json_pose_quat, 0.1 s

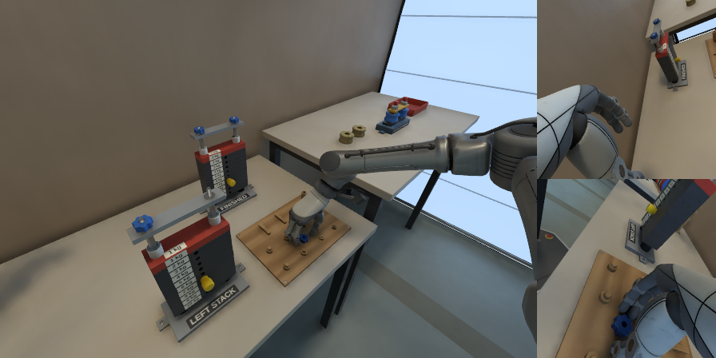R 572 -210 24, 0 0 -100, -27 96 0, 39, tips 14 22 134, 25 77 135, 7 77 135, -11 44 71. L 535 418 372, -1 0 -100, -91 42 0, 62, tips 12 -12 134, 26 -90 135, 7 -90 135, -11 -43 71. Base. Head -11 36. Camera 140 -15 571, 79 -15 -59, -19 -98 0
{"right": {"position": [0.572, -0.210, 0.024], "rotation": [0.001, 0.134, -0.991, -0.001], "gripper": 0.039, "thumb": [0.014, 0.022, 0.134], "index": [0.025, 0.077, 0.135], "middle": [0.007, 0.077, 0.135], "ring": [-0.011, 0.044, 0.071]}, "left": {"position": [0.535, 0.418, 0.372], "rotation": [0.004, 0.537, -0.844, 0.000], "gripper": 0.062, "thumb": [0.012, -0.012, 0.134], "index": [0.026, -0.090, 0.135], "middle": [0.007, -0.090, 0.135], "ring": [-0.011, -0.043, 0.071]}, "base": [0.000, 0.000, 0.000], "head": [-0.191, 0.625]}

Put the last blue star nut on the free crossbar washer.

{"right": {"gripper": 0.040, "thumb": [0.014, 0.022, 0.135], "index": [0.025, 0.076, 0.135]}, "left": {"gripper": 0.061, "middle": [0.007, -0.091, 0.135]}}
